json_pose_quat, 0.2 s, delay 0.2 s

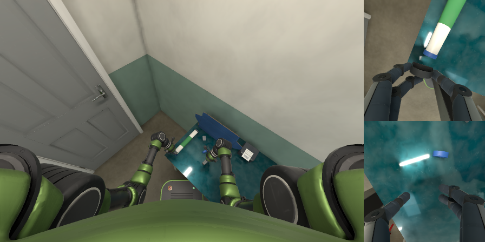R 317 -204 112, 0 0 -100, 59 -81 0, 57, tips 0 -38 146, 12 37 146, -12 36 147. L 382 86 104, 0 -1 -100, -41 -91 0, 26, tips 0 22 148, 12 -34 151, -12 -8 146. Base. Camera 99 -1 1060, 51 0 -86, 0 -100 0
{"right": {"position": [0.317, -0.204, 0.112], "rotation": [0.002, 0.951, 0.308, -0.001], "gripper": 0.057, "thumb": [0.000, -0.038, 0.146], "index": [0.012, 0.037, 0.146], "middle": [-0.012, 0.036, 0.147]}, "left": {"position": [0.382, 0.086, 0.104], "rotation": [0.003, 0.978, -0.207, 0.001], "gripper": 0.026, "thumb": [0.000, 0.022, 0.148], "index": [0.012, -0.034, 0.151], "middle": [-0.012, -0.008, 0.146]}, "base": [0.000, 0.000, 0.000]}

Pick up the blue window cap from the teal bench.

{"right": {"position": [0.340, -0.205, 0.104], "rotation": [0.002, 0.963, 0.271, -0.002], "thumb": [0.000, -0.037, 0.145], "middle": [-0.012, 0.036, 0.146]}, "left": {"position": [0.383, 0.087, 0.103], "gripper": 0.012, "thumb": [0.000, 0.013, 0.145], "index": [0.012, -0.020, 0.149], "middle": [-0.012, -0.009, 0.147]}}
